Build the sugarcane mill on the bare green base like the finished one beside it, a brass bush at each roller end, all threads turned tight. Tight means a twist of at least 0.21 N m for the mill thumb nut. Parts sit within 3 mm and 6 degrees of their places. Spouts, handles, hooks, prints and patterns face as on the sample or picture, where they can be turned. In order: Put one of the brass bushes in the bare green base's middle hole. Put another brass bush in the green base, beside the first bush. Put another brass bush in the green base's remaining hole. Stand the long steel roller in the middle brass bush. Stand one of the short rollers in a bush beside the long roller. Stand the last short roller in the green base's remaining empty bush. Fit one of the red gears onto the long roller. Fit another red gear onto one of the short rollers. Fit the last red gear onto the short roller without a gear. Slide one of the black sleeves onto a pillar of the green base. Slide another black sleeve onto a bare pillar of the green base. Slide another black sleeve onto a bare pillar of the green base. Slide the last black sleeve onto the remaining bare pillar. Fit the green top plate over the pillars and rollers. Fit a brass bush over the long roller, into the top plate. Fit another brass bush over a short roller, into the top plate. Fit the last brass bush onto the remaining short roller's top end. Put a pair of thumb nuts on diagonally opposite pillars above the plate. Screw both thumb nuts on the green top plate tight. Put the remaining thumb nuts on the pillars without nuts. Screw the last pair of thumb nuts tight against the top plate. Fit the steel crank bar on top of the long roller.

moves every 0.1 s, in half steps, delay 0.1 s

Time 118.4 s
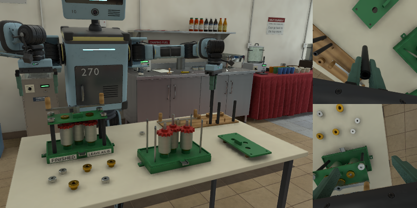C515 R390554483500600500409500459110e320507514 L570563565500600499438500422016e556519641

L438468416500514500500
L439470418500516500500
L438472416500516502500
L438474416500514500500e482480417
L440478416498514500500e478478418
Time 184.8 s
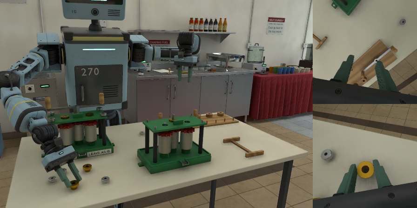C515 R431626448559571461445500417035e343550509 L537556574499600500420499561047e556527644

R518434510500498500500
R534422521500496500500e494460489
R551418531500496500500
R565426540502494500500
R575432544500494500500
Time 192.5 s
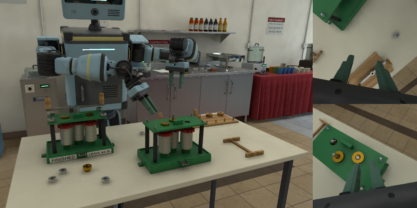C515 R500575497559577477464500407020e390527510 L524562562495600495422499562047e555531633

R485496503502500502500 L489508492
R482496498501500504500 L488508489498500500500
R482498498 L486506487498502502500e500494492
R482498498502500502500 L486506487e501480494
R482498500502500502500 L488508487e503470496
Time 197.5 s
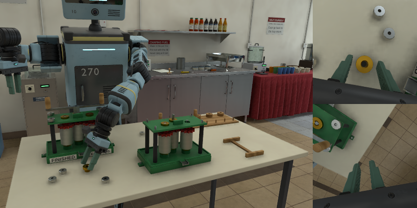C515 R360556495500600500464500407020e294516532 L430627477461586468436500577044e480543557

L500500500500500500460
L500500500500500500490
L500500500500500500490
L500500500500500500490
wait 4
L500480500
L502458498500498500500
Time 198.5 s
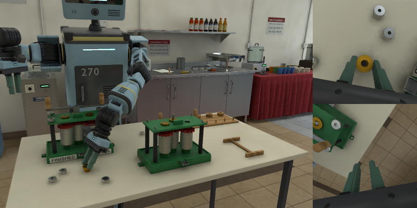C515 R360556495500600500464500407020e294516532 L430625477461586468436499577034e481542557

L512432500500496500500
L521418506500494500500
L536410512500494500500
L550410516500492500500
L563418519502490500500
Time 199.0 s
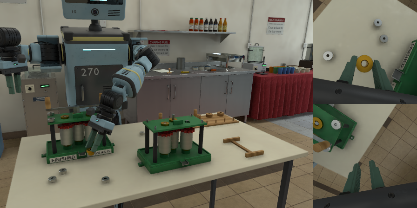C515 R360556495500600500464500407020e294516532 L438604479464586465431500573034e493519557

L573426521502490500500
L579434522500490500500
L583440523500490500500
L589446526502490500500
L592450527502488500500
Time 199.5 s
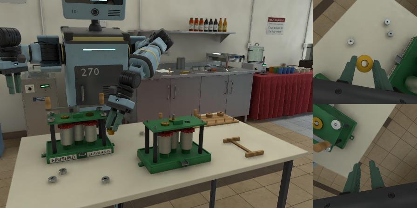C515 R360556495500600500464500407020e294516532 L460586485467587462424500565034e510501566

L592456527500488500500
L592458527500488500500
L594462527500488500500
L596464528500488500500
L598468528500488500500
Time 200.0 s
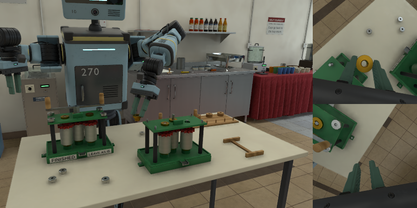C515 R360556495500600500464500407020e294516532 L486575493472586459417500556034e526493581

L596470528500488500500
L598472528500488500500e548500557
L600474529500488500500e546506556
L598480528500488500500
L600490529500488500500
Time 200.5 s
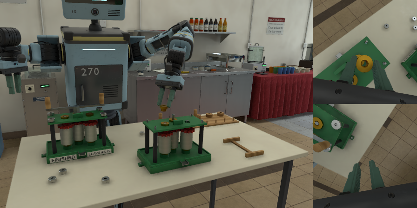C515 R360556495500600500464500407020e294516532 L513567501476586455411499546034e538493597

L596504528502488498500
L589518526500490498500
L563536519500492500500
L539548510500492500500
L518544504
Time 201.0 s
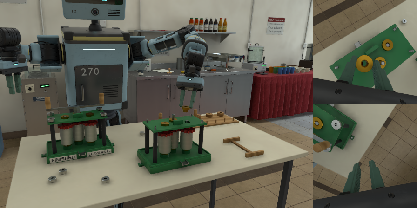C515 R360556495500600500464500407020e294516532 L533574506481587454407499538034e545499604

L506532501
L500516500
hold
hold
hold
L498506502
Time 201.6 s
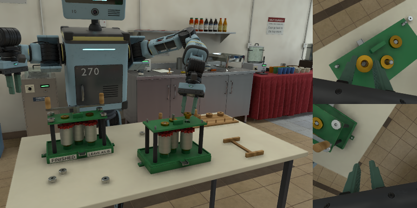C515 R360556495500600500464500407020e294516532 L534579506481587454407500537034e545501603

L498512502
L498514502
L500512500
L500512500
L500512500
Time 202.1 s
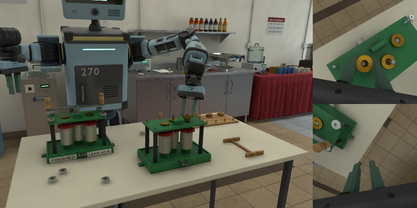C515 R360556495500600500464500407020e294516532 L534582507481587454407500537034e545502602

L500512500
L500512500
L500514500
L500522500
L500522500
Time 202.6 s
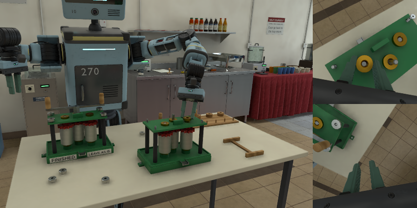C515 R360556495500600500464500407020e294516532 L534584506481586453407500537034e545503602

L500526502
L500528500
L500528500
L500522500
hold
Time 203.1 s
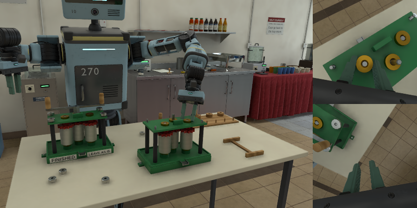C515 R360556495500600500464500407020e294516532 L534586506481586453407500537034e545505601

hold
L500510502
L500504502502502500512
L498502502
hold
L498498500500500500500
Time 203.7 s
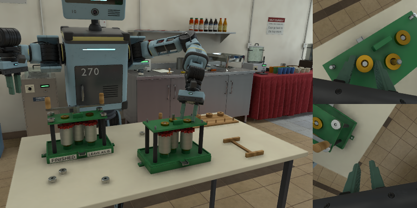C515 R360556495500600500464500407020e294516532 L534587507481586453407499537046e545505602

R502502498 L500496500
R512516490500492500500 L502480502
R522530480500482502500 L502460511504502499500
R534544472500472502500 L501444535509506496500e509476535
R542556466500466500525 L501442564516510493500e519486555
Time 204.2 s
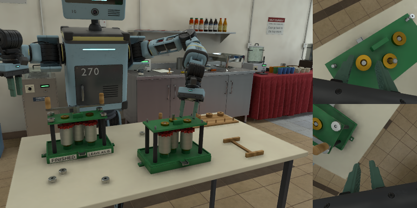C515 R364560492499600500473499404020e298517528 L534580508481587455408500538046e546501606

R546560463500464500500 L504446589520514492500e524492572
R546558463500464500500 L505452603520516490500e523496576
R546558463500464498500 L505462607522516490500e520504573
R547560461500464498500 L504466611523516488500e515504575
R546558463498464500500 L504468611521516488500e512508572
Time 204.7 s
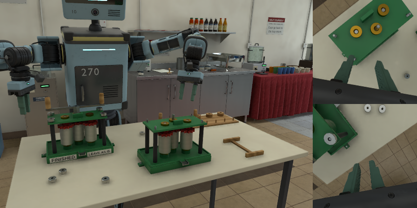C515 R376576482500600501507501400028e310520518 L535567534484595474414500550046e552500626

R544562464498462500500 L503472613523516488500e510516569
R546560463498464500500 L504472611521516486500
R547560461500464500500 L505472607521516486500
R546562463500462500500e559520473 L505476595519514488500
R544562462498464500500e558520475 L505480577514512491500e501524543
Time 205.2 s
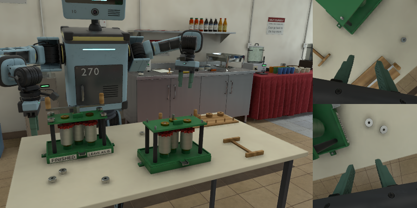C515 R389593472500600501542501409045e325525509 L536559563495600493422500562046e553504645

R544564462498464500500e561526480 L503486556511508494500e502524531
R544568464500464500500 L502490539509506496500
R542568464500464500500 L500494520
R539576467500464500500
R532570472498468498500 L500502500
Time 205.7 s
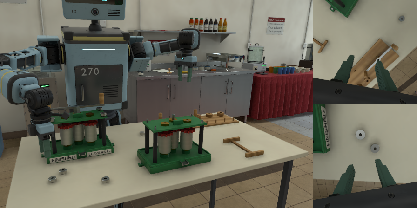C515 R401612462499600501570501429045e344535505 L537556575499600500426500567046e554508650

R524562480498476498500
R513550488498486500500
R505534497498494500500
R500516498
R500506500500500500500
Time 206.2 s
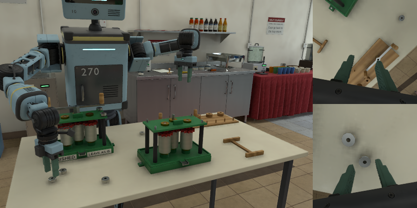C515 R406625458500600500581500441045e351542506 L537556574499600500426499567046e554508650

hold
hold
R500514500
R498528500500502500500
R498530502500504500500
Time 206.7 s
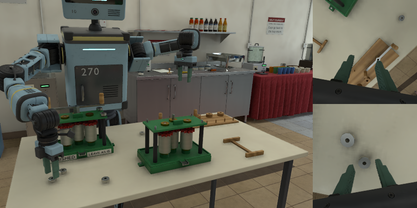C515 R406628459500600501581500441045e352544506 L537556574499600500426499567046e554508650

R500520500500504500500e508504500
R500512500
hold
hold
R500500500500500500460
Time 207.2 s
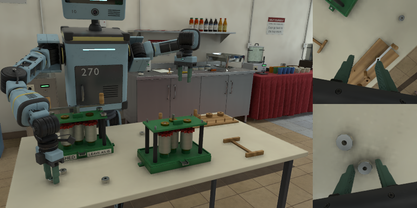C515 R405632459500600501579500439045e353545506 L537556574499600500426499567046e554508650

R500500500500500500460
R500500500500500500465
hold
hold
hold
R500482500
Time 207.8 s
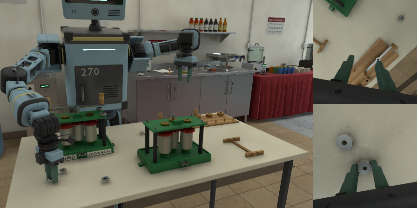C515 R405632459500600501579500439028e353545506 L537556574499600500426499567046e554508650

R500466500
R500462500
R498472502
R500484500
hold
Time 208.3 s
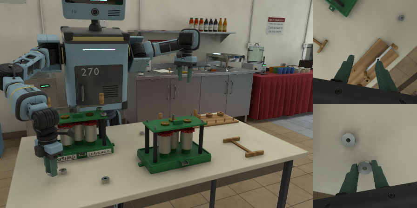C515 R405624459500600500579500439028e350541505 L537556574499600500426499567046e554508650

hold
hold
B500498500
B501491499
B502483498
L495498497500500498500 B502477497
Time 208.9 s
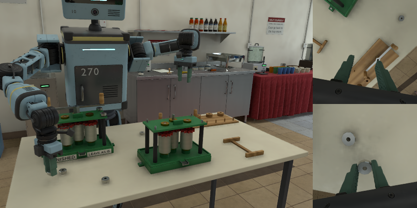C515 R404624458500600500579500439028e347541504 L536556573499600500426499567046e551508648

B502474497
B502476497
B502483498
B501492499
hold
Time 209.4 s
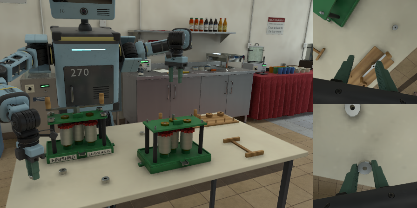C515 R391624451500600501578500438028e337541499 L524555566500600500427500568046e542508641

hold
hold
hold
hold
hold
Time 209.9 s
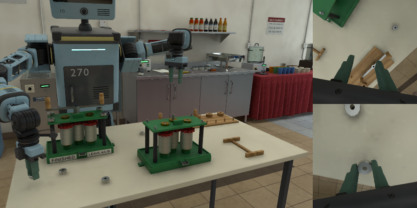C515 R391624452500600500579500438028e337541499 L524556566500600500427500568046e542508641

hold
L491506486498500502500
L477512465495498505500
L463520443493496507500
L453524429490496508500
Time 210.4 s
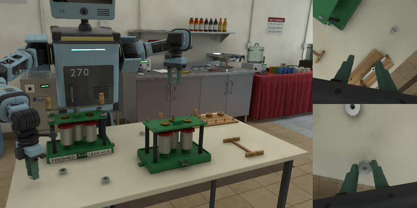C515 R391624452500600500579500438028e337541499 L521557561497600497426500567046e542506636

L447526420488494510500
L444528415485494511500e494482431
L442530413485494511500e490484429
L441530410485494511500e487488424
L441530410485496511500
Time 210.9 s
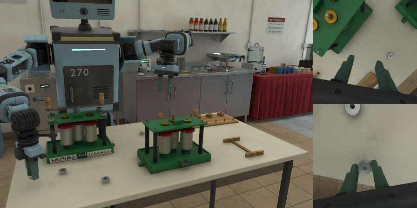C515 R391624452500600500579500438028e337541499 L506565539488598486422500563046e540501616

L443530411485496511500
L443526411483494511500e474490425
L442528413485494511500e457460420
L445528411485494511500e445450417
L445528409484494509500e440462416
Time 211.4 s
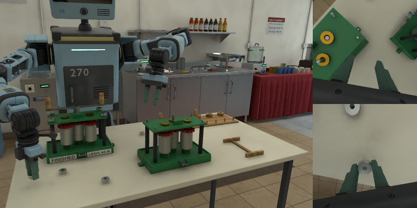C515 R391624452500600500579500438028e337541499 L490574515479594474420499559046e530495594

L445532411484494509500e441482419
L446532413484494509500e444498423
L446536413486494509500e446514426
L446538413486494509500e447526430
L448540416484494509500e448536436
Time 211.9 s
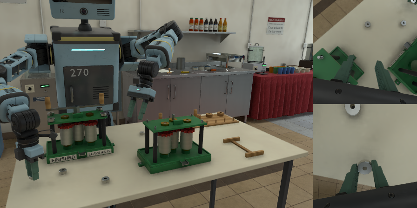C515 R391624452500600500579500438028e337541499 L475583491473588460416499555046e515497573

L449546418484494509500e449548441
L451550421484494509500e450560445
L452558423486494509500e453572450
L456562428486496507500
L460570435486496507500
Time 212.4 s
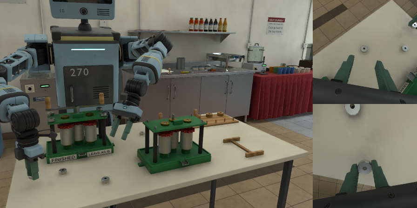C515 R391624452500600501579500438028e337541499 L461597470468579448414499551046e502515558

L467574442487494505500
L475580454487496505500
L482576470489496504500
L493568484493496503500
L498548491
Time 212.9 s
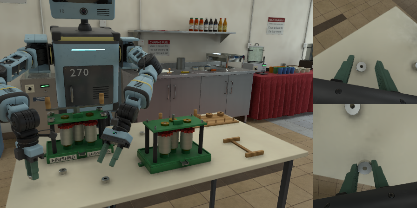C515 R391624452500600501579500438028e337541499 L453617458466572439412499548046e491539554

L502536498
L502516498498500500500
hold
hold
hold
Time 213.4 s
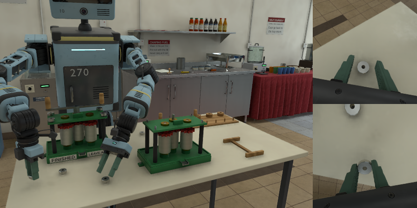C515 R391624452500600500579500438028e337541499 L453623457466571438412500547046e490544555

L498516500500506500500
L498528500500514500500
L498530502500514500500
R500500500 L500500500500500500500
hold
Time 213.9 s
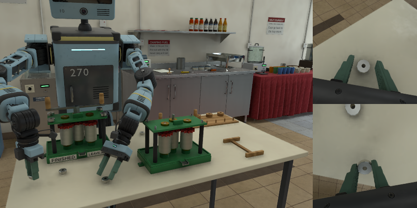C515 R391624452500600500579500438028e337541499 L452626457463571440415500552046e488550556

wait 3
L500500498500500500460
L500502500507498497460
L500502500511496494460
L500498498514494491471
L504498501516494491500
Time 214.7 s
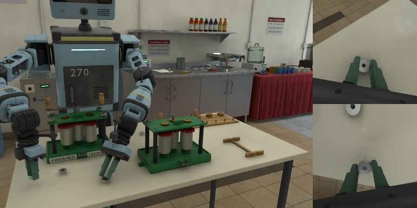C515 R391624452500600501579500438028e337541499 L452626457466575443414499550007e485547554

L502498500514496493500
L502500500509496494500
L500500500505498497500
hold
hold
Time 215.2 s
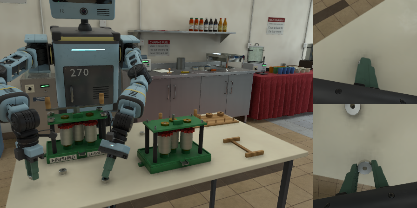C515 R391624452500600500579500438028e337541499 L453626457472581449412500547000e481546552

hold
hold
L500510502502500500500
L500518502
L498518502
L497522504
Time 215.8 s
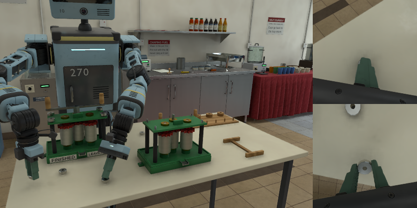C515 R391624452500600500579500438028e337541499 L453627457472581449412500547000e479547553

L497522504
hold
hold
hold
hold
L497514504
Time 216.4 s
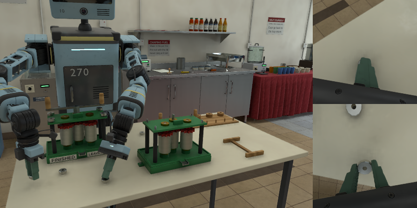C515 R391624452500600501579500438028e337541499 L453627457472581448412500547000e480548553

L497506504
L497500504
L497496504502500498540
L498496502500500498540
L500496500500500500540
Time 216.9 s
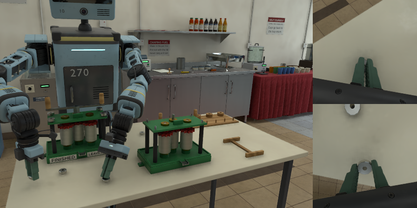C515 R391624452500600500579500438028e337541499 L452626457473582450412500547021e481546552

hold
hold
hold
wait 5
L500504500
hold
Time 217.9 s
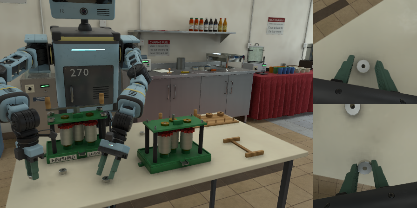C515 R391624452500600500579500438028e337541499 L452626457473582450412499547045e480546552

hold
L500500500
L500502502500498500500
L502508502500494500500
L504514503500490500500
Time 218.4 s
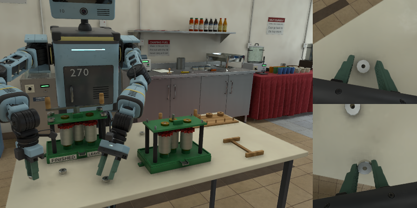C515 R391624452500600500579500438028e337541499 L452627457473582449411499546045e480546552

L501516504500488500500
L502512502498490500500
L502506500498494500500
L500502502
hold
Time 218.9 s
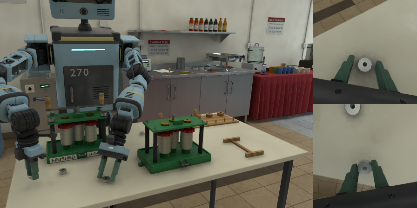C515 R391624452500600500579500438028e337541499 L453629458477582447408500539045e480545552

L500500500502500500460
L500502500502500500460
L500502500500500500460
hold
hold
